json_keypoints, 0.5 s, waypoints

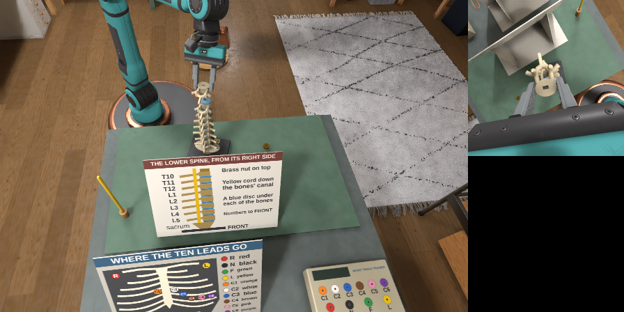R 204 592 381, 35 16 -92, 42 -91 0, 37. Base. Camera 672 1024 989, -45 -29 -84, -60 80 4
{"arm": {"points": [161.4, 572.1, 491.6, 192.0, 617.6, 381.1, 216.0, 565.8, 381.1]}, "base": [0.0, 0.0, 0.000]}

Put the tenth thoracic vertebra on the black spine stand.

{"arm": {"points": [163.6, 574.7, 472.4, 193.4, 617.6, 361.2, 215.7, 569.5, 361.3]}, "base": [0.1, 0.1, 0.000]}
